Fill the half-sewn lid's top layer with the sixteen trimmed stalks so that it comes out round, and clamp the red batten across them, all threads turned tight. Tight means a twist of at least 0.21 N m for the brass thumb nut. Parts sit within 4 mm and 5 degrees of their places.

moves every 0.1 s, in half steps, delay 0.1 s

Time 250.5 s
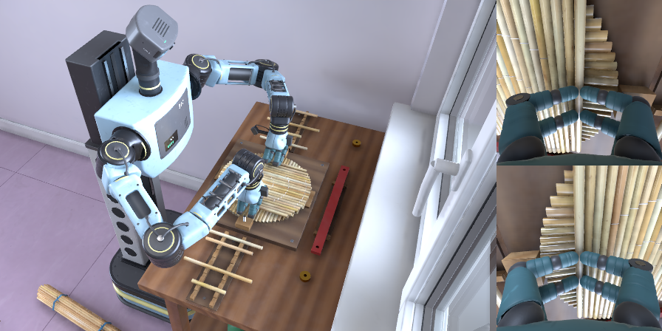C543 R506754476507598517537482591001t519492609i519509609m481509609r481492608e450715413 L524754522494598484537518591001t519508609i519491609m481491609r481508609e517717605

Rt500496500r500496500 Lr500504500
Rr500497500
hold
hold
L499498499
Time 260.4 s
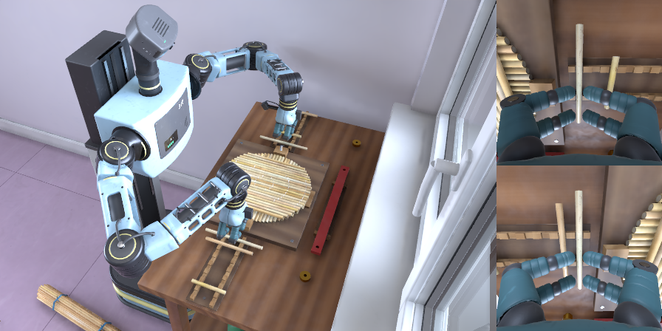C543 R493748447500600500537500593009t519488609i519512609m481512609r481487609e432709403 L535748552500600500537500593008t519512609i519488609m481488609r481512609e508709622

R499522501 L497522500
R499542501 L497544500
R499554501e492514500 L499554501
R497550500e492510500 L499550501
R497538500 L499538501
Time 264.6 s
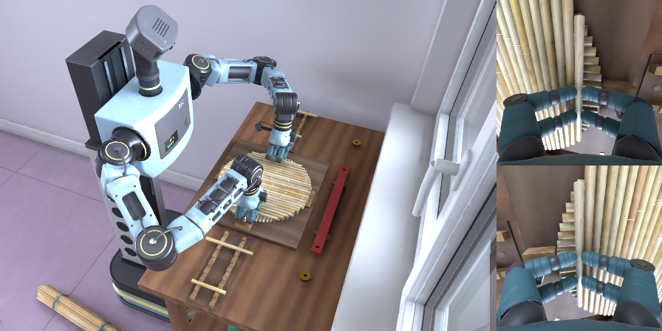C543 R505754471507598517537482591005t519489609i519511609m481511609r481490609e447715410 L527754526493598484537518591006t519511609i519489609m481489609r481511609e515717608

Lt500501500
L499498501
R499496499 L499494501
R499494499 L500488503
R499488499 L498476504
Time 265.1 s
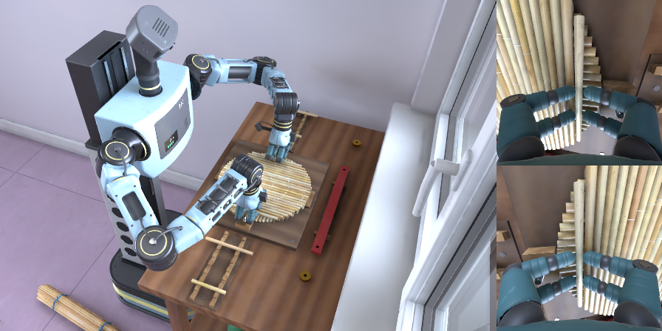C543 R505753471507598517537482591008t519488609i519512609m481512609r481488609e447715410 L527754527493598484537518591009t519513609i519488609m481488609r481512609e515716608

R497484497 L501462510
R497478497 L506442522
R496470496 L514430542501500499500
R493460493 L524438570504500499500
R489450485499500501500 L534458599507500496500
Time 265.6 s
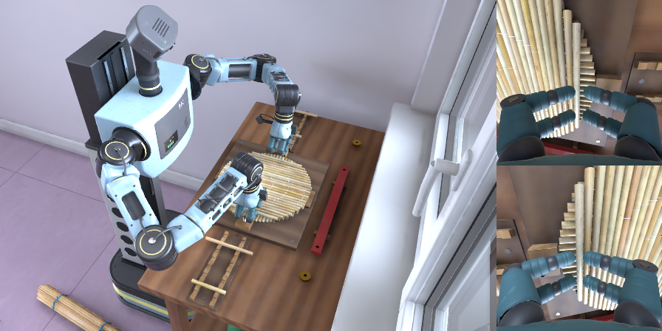C543 R505750470507598517537482591009t519488609i519512609m481512609r481488609e447714410 L529746529493598483537518591009t519513609i519487609m481488609r481512609e515714610

R480448469496500501500 L540478621509500498500
R473452452493500504500 L543490631510500496500
R463466436490500504500 L545496635510500496500
R458480427487500506500 L545498635512500495500
R454490423486500505500 L546498637512500495500
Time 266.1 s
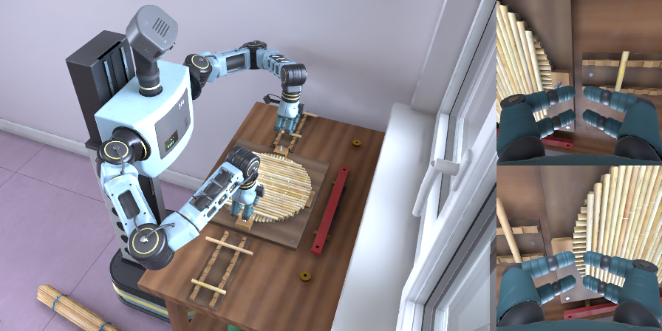C543 R501742464506599514537485592009t519488609i519512609m481512609r481488609e444710407 L536741551495599488538513592009t519513609i519487609m481488609r481512609e507708623

R451496420484500506500 L546498637512500495500
R451500420484500506500 L546498637512500495500
R453504421485500508500 L545498638512500495500
R459514432488500505500 L545500638512498495500
R467524446491500505500 L543504634510500496500
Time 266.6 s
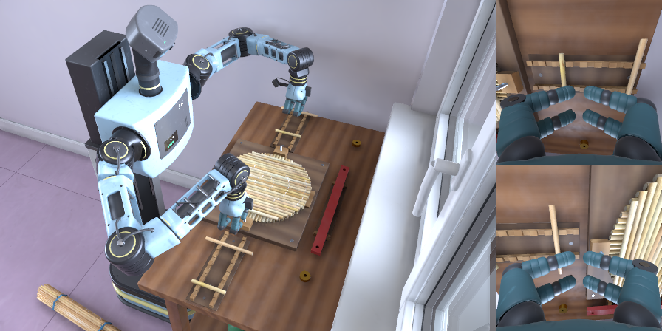C543 R493741449502600505538495593009t519488609i519512609m481512609r481488609e432707402 L545741576498600494538506592009t519513609i519487609m481488609r481512609e495701634

R478530464493500504500 L537520612510500496500
R485532478 L527534586509500498500
R492530488 L516542553
R496524496 L509540527
R497516497 L502528511
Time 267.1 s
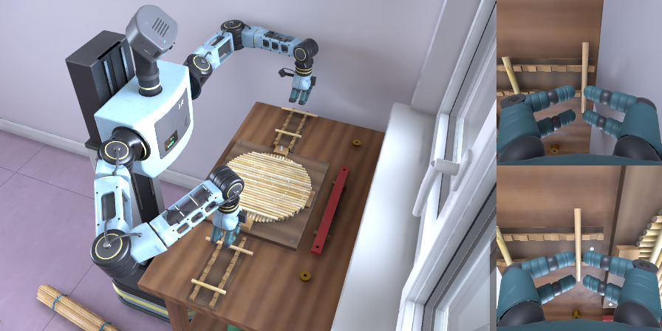C543 R489746441500600500538500593009t519488609i519512609m481512609r481488609e426708401 L552745597499600499538501593009t519513609i519487609m481488609r481512609e488697638

hold
hold
hold
hold
R497522500 L499520499
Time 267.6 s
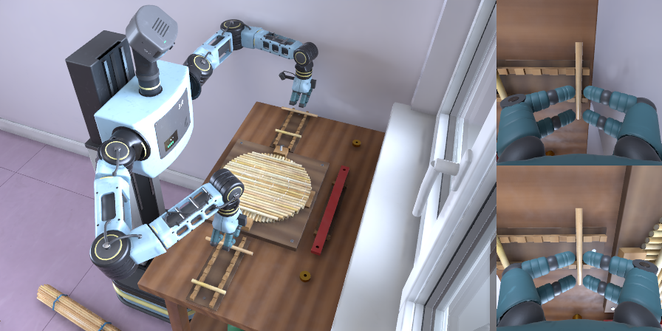C543 R489748441500600500538500593009t519488609i519512609m481512609r481488609e425708401 L553748598500600500538500593009t519513609i519487609m481488609r481512609e488697639

R497542500 L499542499
R497554500 L497552500
R499550501e492510500 L497550500
R497540500e494504500 L497538500
R497528500t500505500i500495500m500495500r500505500 L497528500t500495500i500505500m500505500r500495500
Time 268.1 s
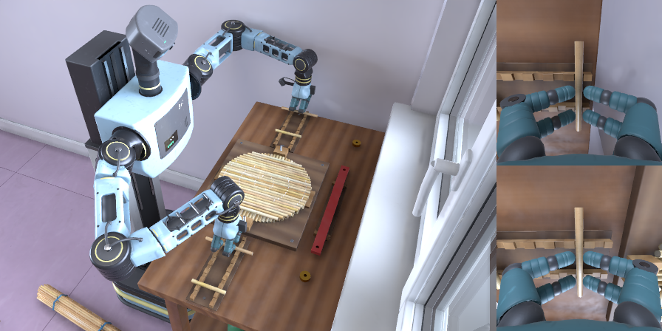C543 R489756441500600500538500593009t519488609i519512609m481512609r481488609e424710401 L553756598500600500538500593009t519513609i519487609m481488609r481512609e488697639

R497518500 L497518500
R499510501t500505500i500495500 L499510499t500495500i500505500r500495500
Rt500501500i500499500 Lt500499500i500501500m500501500r500499500
Rt500501499i500497498m500497498r500502498 Lt500498498i500503497m500503498r500497497
R500502500t500502498i500496497r500503497 L499500499i500504497m500504497r500496497
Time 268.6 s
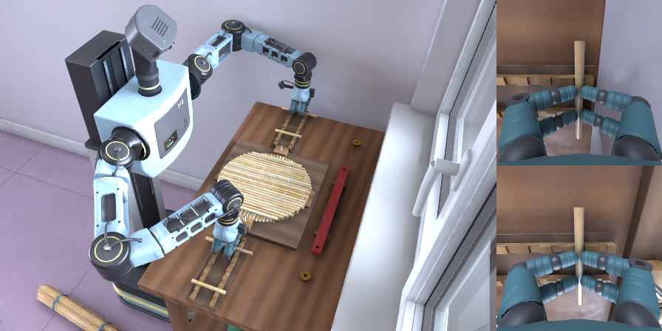C543 R488758441500600500538500593001t519492609i519509609m481509609r481491609e424710401 L553758598500600500538500593002t519509609i519491609m481491609r481509609e488697639

R499500499 L497494500
R499494499r500503498 L497480500m500503498r500497498
R497488500i500497498 L499466501
R497480500 L499438499
R497470500t500503498i500496497m500496497r500504498 L496418493t500497498i500505497m500505497r500495497
R497456500 L485410465
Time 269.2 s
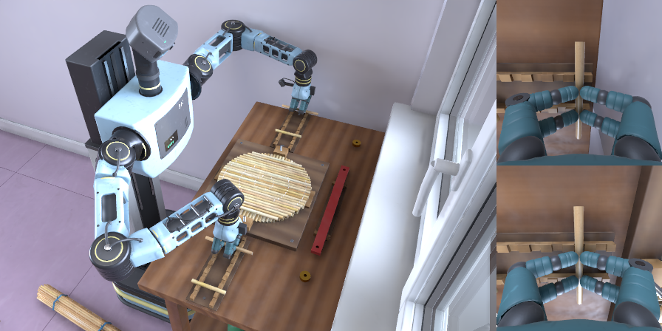C543 R489757441500600500538500593001t519492609i519508609m481508608r481491608e424710401 L553754598500600500538500593001t519508608i519491608m481491608r481508608e488697639

R499444501i500494496m500495496r500505496 L473420432499500501500t500496497i500506496m500506496r500494496
R502430509t500504497m500494496r500506496 L461444398497500503500
R509424519501500499500 L452468376496500501500i500507495m500507495r500493495
R519434539503500497500t500505497i500493495m500493495r500507496 L447486364494500503500t500495497e557528464
R531452561506500497500 L444496359494500503500
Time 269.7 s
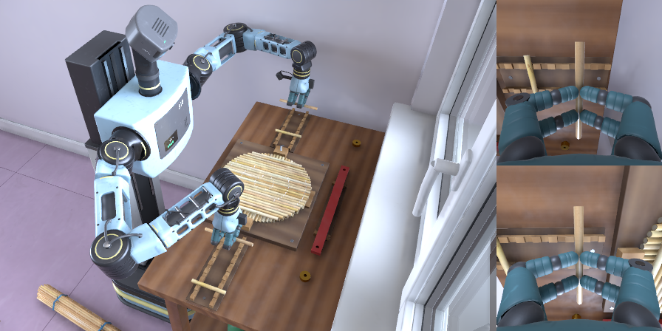C543 R489746442500600500538500593001t519492609i519508609m481508608r481492608e426707401 L548741585500600499538501593001t519508608i519492608m481491608r481508608e492699636

R539474578506500497500 L444498356494500503500
R544488587509500498500 L444500356494500503500
R544498590509500498500t500505496m500492494r500507494 L443500354494500503500
R545504588509500498500 L443500354493500504500
R539516578507500496500 L443502354
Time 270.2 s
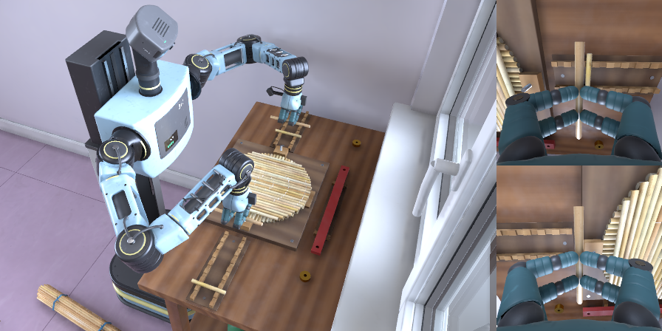C543 R496741456501600504538496593001t519492609i519508609m481508609r481492609e440708405 L538741559498600496537504593001t519508609i519491609m481491608r481508608e505706626

R532530565 L444506359493500501500e566522400
R519540545504500496500 L453524380e549512420
R511540527 L462542408e531510445
R502536514 L476552444496500501500
R501528507 L486548470
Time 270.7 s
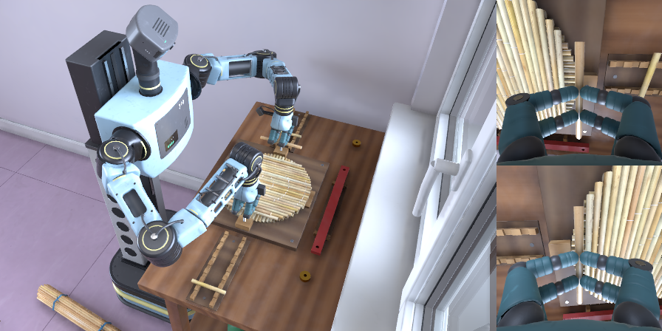C543 R502746467503600507538492592001t519492609i519508609m481508609r481492608e449711411 L529743534498600494537507593001t519508609i519491609m481491608r481508608e517710609

R498518504 L494532487
L496518496m500508494
hold
hold
hold
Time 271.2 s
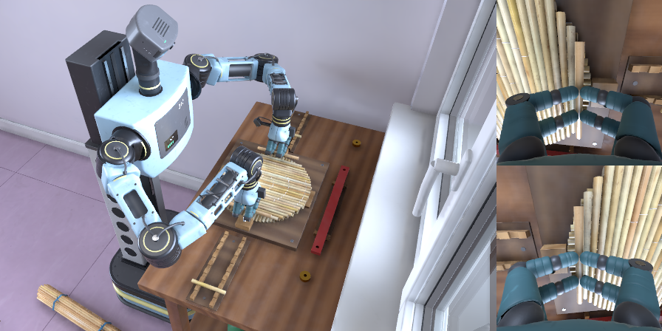C543 R503750468503600508537492592001t519492609i519508609m481508609r481492608e449713411 L528750530497600492537508592001t519508609i519491609m481492608r481508608e517713607

hold
R500508500 L499508501
R499518501 L497518500
R499522501 L497522500
R499520501 L499520499
R499514501 L499514499
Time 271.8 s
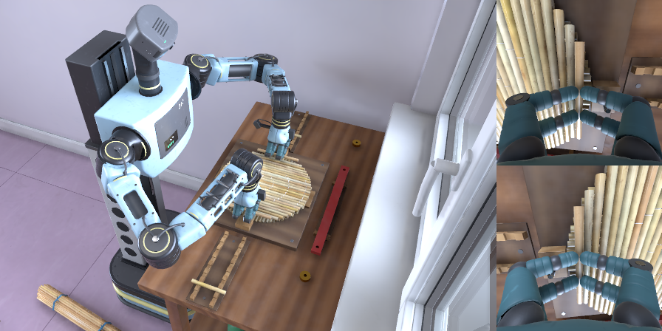C543 R503752469503600508537492592001t519492609i519508609m481508609r481492608e449714411 L527752530497600492537509592001t519508609i519491609m481492608r481508608e517713608

Rt500504497i500494496m500494495r500506496 Lt500496497i500506496m500506495r500494496
Rt500501499i500498499m500498499r500502499 Lt500499499i500502499m500502499r500498499
Rt500499500i500501500m500501500r500499500 Lt500501500i500499500m500499500r500501500
Rt500497500i500504500m500503500r500496500 Lt500504500i500496500m500497500r500504500
Rt500496500m500504500
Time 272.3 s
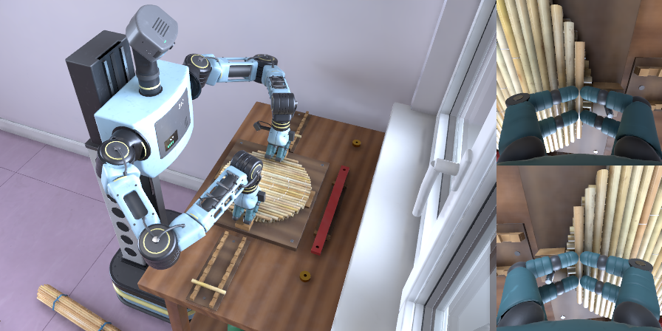C543 R503753469503600508537492592001t519491609i519509609m481509609r481491609e448714411 L527754530497600492537509592001t519509609i519491609m481491608r481509609e516714608

Ri500503500m500503500 Lm500497500
R500498500 L499498501
R499492499 L499494501
R499486499 L499490501
R499474499 L499484501
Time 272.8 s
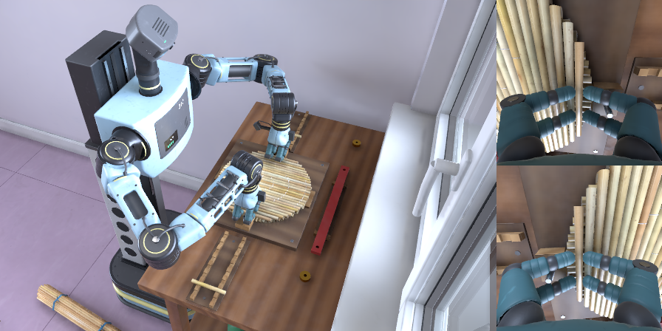C543 R503753469503600508537492592008t519488609i519512609m481512609r481488609e448714411 L527753530497600492537509592008t519512609i519488609m481488608r481512609e516714608

R496460496 L499478501
R489440483e496468490 L500468503
R481428461 L501456507
R465440429499500501500 L505444520
R452460400497500503500 L511438539503502500500
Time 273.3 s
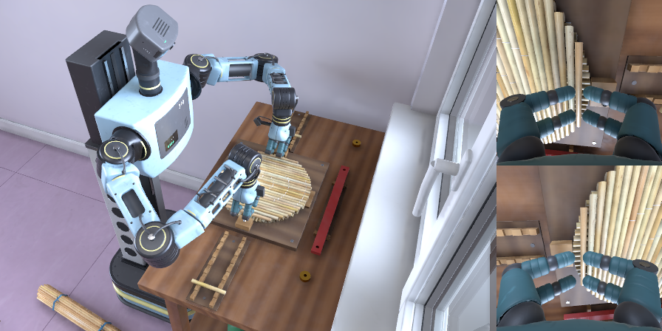C543 R501744465504600508537492592008t519488609i519512609m481512609r481488609e448711410 L528748530497600492537509592008t519512609i519488609m481488608r481512609e517712608

R443482378494500503500 L518450562504502499500m500500501
R438492370494500503500 L526468582506500497500
R438498367494500503500 L529486598507500496500
R437498368493500504500 L532494603509500498500
R437500365 L532498606509500498500
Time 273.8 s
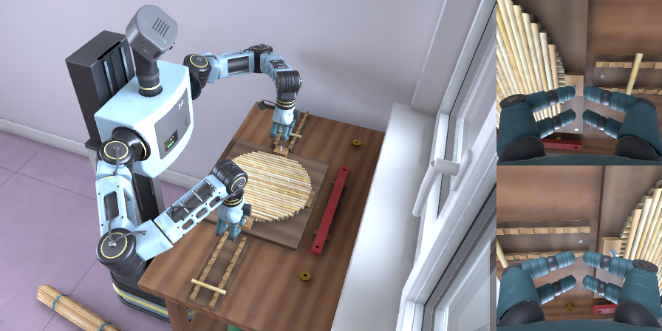C543 R491740442503600505538494592008t519488609i519512609m481512609r481488609e429707402 L532741543498600494538506592008t519512609i519488609m481488609r481512609e513708615

R437500365493500504500 L533500605509500498500
R436502364 L529510598507500496500
R438504370493500504500 L527520586507500496500
R447520389 L520530563
R459536416494500503500 L512536540
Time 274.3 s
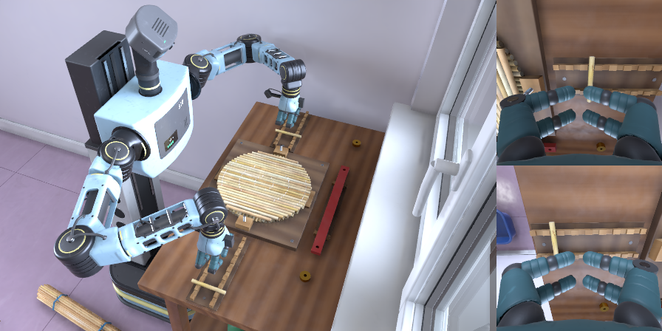C543 R480741417501600502538498593008t519488609i519512609m481512609r481488609e408702399 L538742562500600499538501593008t519512609i519488609m481488609r481512609e503704627

R474546448 L506536522
R486542472 L501530510
R493528490 L500520506
hold
R497506500
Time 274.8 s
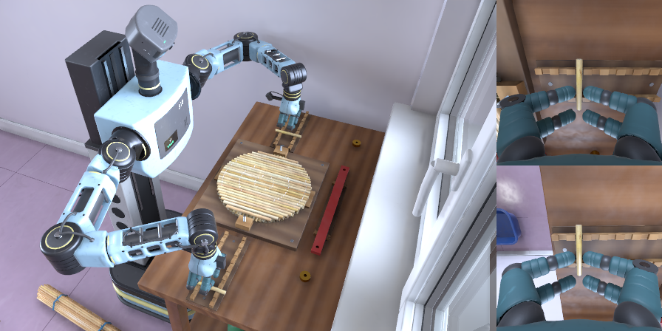C543 R476748408500600500538500593008t519488609i519512609m481512609r481488609e400700400 L539748566500600500538500593008t519512609i519488609m481488609r481512609e500704630

hold
hold
hold
R499522501 L497522500
R499544501 L497542500
R499554501 L497554500
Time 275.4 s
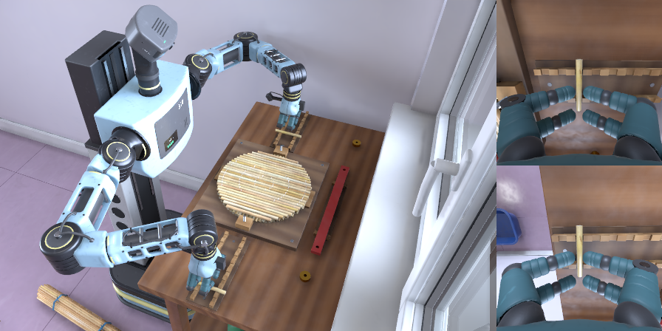C543 R476749408500600500538500593008t519488609i519512609m481512609r481488609e400700400 L539749566500600500538500593008t519512609i519488609m481488609r481512609e500704631

R500550500 L499550501
R499538501 L499538501
R499528501t500505500i500496500m500495500r500505500 L499528501t500495501i500504501m500505500r500495501
R499518501 L499518501
Ri500496500 L499512501t500495500i500505500m500505499r500495500
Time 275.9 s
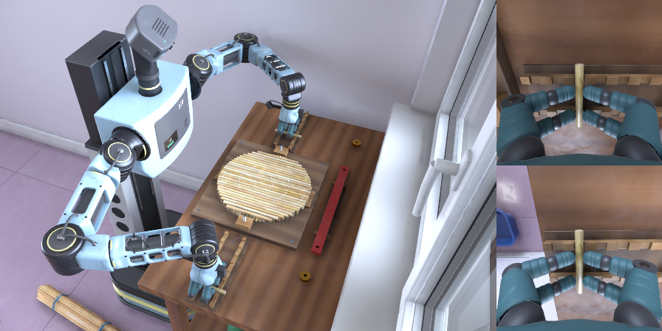C543 R476758408500600500538500593007t519488609i519512609m481511609r481488609e400702400 L539758566500600500538500593007t519511609i519488609m481489609r481512609e499706631

R499506501t500499500i500500501m500499500r500501500 Lt500500499i500501499m500501499r500499499
Rt500501499i500497498m500497498r500503498 Lt500498498i500503498m500504497r500496497
R499502501t500502498m500496497r500503497 L499504501i500503498
R499494501t500502499m500497498 L499498501
R497482500r500503498 L499492501r500497498
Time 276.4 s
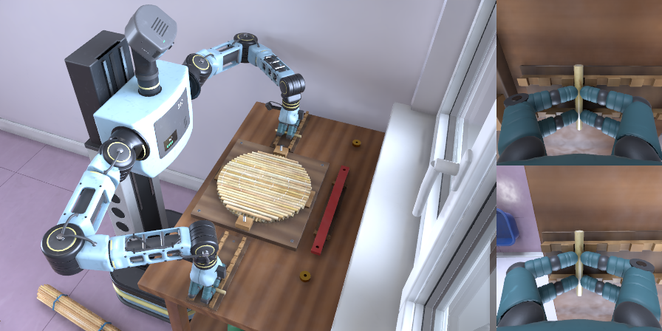C543 R476758408500600500538500593002t519491608i519509608m481509608r481491608e400702400 L539758566500600500538500593002t519508608i519491608m481491609r481509609e499706631

R499466501 L499484501
R499436501m500497498 L499470501
R502412509t500502499i500497498m500496498r500504498 L497456500i500503498m500504498r500496498
R514408536i500496498m500496497 L496434498t500497498i500504497m500505497r500496497
R531420572t500503498i500496497m500495496r500505497e559504490 L496420493i500505497m500506496r500495497
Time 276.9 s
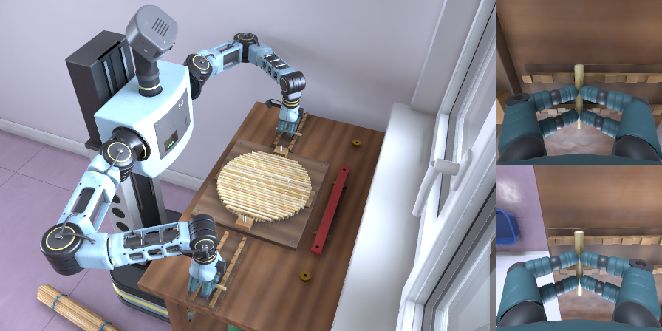C543 R476751409500600500538500593001t519491608i519509608m481508608r481491608e400701400 L539755566500600500538500593001t519508609i519491608m481491609r481508608e499705631

R546446604i500495497m500494496 L489420470i500505496r500494496e529492476
R556470627t500504497i500495496r500506496 L480432442t500496497i500506496m500507495
R560488637501500499500i500494496m500493495 L471454415499500501500r500493495
R563496643r500507496 L465476399i500507495m500508494
R561498644 L463490391
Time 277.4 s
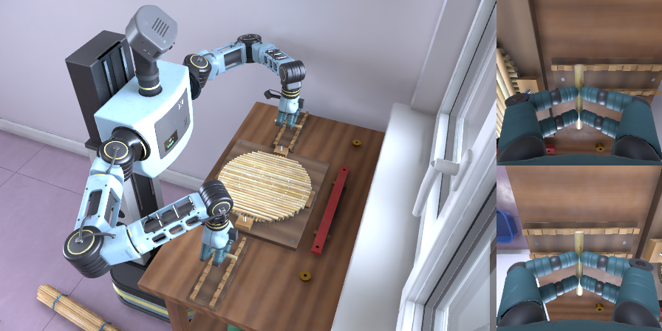C543 R484741427500600500538500593001t519492608i519508608m481508608r481491608e415703399 L537742559500600500538500593001t519508609i519491608m481491609r481508609e505704626

R563500646504500499500r500507495e636512533 L460498388499500501500
R563500646e634502543 L461508392e555506418
R561504642e627488550 L465520402496500501500e543502428
R551524621e600490544 L474534427
R538542595e572500537 L482544454
